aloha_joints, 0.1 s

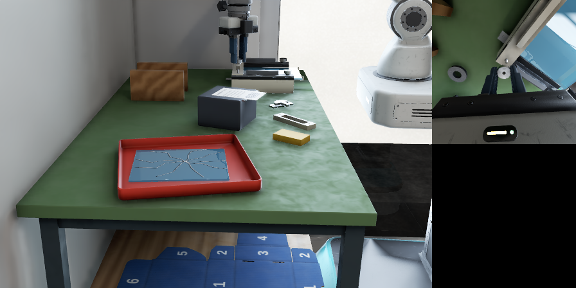R joints 5 24 115 1 41 -140, 526 -41 103, 0 1 -100, -72 -70 0, 22. Torso joints 484. Base. Camera 435 1506 402, 9 -93 -34, -99 -10 0
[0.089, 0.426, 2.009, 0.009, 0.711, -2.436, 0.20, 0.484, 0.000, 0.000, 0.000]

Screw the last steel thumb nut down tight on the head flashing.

[0.110, 0.445, 2.012, 0.007, 0.690, -2.804, 0.15, 0.484, 0.000, 0.000, 0.000]
